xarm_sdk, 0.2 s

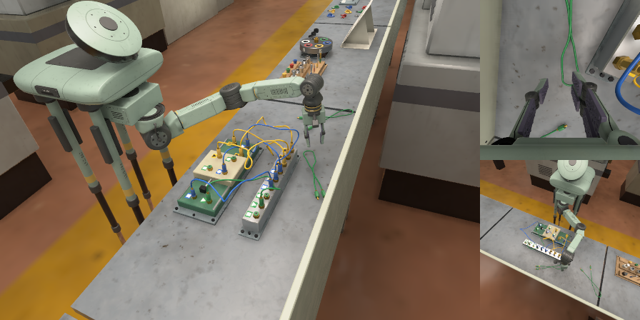R 829 254 88, 9 3 -100, -93 -36 -10, 42. Base. Camera 1083 -825 893, -39 67 -63, 90 43 -9
arm.set_servo_cartesian([828.7, 253.5, 88.1, -174.5, -0.1, -69.0])
arm.set_gripper_position(297)
base.move(0.0, 0.0, 0.0)

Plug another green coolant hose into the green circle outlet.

arm.set_servo_cartesian([828.6, 253.5, 89.1, -174.5, -0.1, -68.7])
base.move(0.0, -0.1, 0.0)
